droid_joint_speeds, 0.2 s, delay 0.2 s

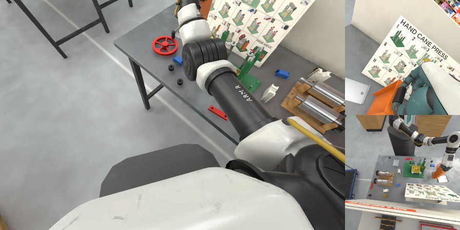R joints 73 -2 57 -33 -100 48, 676 -302 240, 2 0 -100, 52 -86 1, 17, tips 16 26 124, 14 70 125, 7 45 63, -10 43 56, -22 42 51. Torso joints 276. Base. Camera 100 -18 550, 39 -12 -91, -25 -97 2

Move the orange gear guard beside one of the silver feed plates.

[-0.01, 0.00, -0.02, 0.00, 0.02, 0.03, 0.98, 0.000, 0.000, 0.000, 0.000, 0.000, 0.000, 0.000, 0.000, 0.000, 0.000, 0.000, 0.000, 0.000, 0.000, 0.000, 0.000, 0.000, 0.000, 0.00]
